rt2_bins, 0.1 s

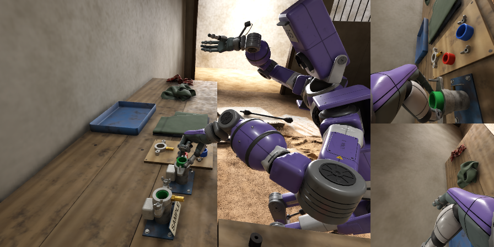R 609 -202 453, 89 44 15, 46 -80 -39, 96, tips 15 -12 123, 21 106 124, 4 106 125, -13 107 122. L 540 307 94, 41 46 -79, -76 65 -1, 22, tips 14 -20 125, 15 -69 126, 6 -45 63, -10 -42 56. Base. Camera 343 880 520, 29 -86 -43, -94 -33 3

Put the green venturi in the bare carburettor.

0 128 128 128 128 128 128 0 128 128 128 128 128 128 128 128 128 128 128 128 128 128 128 128 128 128 238 128 128 128 128 128 128 128 128 128 128 128 128 128 128 128
